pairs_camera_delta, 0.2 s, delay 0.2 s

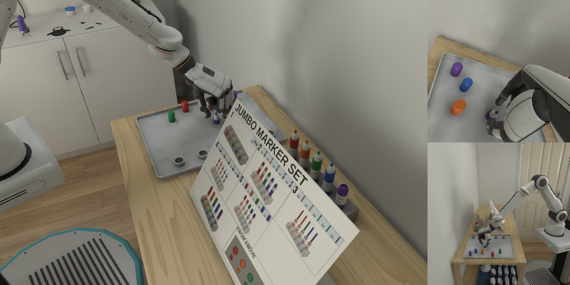R 9 -99 1169, 5 77 63, 99 4 -13, 20, tips 21 38 176, 22 96 178, 9 62 105, -14 57 94, -30 55 85. Base. Camera 715, -6 -77 -64

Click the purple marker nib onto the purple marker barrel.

position x=+0 y=+6 z=+5 rotation rx=+0.1 ry=+0.2 rz=-0.1 grip=-2 thumb thumb_x=+0 thumb_y=+2 thumb_z=+0 index index_x=+0 index_y=-3 index_z=+0 middle middle_x=+0 middle_y=+0 middle_z=+0 ring ring_x=+0 ring_y=+0 ring_z=+0 little little_x=+0 little_y=+0 little_z=+0 | base forward=+0 left=+0 turn_left=+0.0
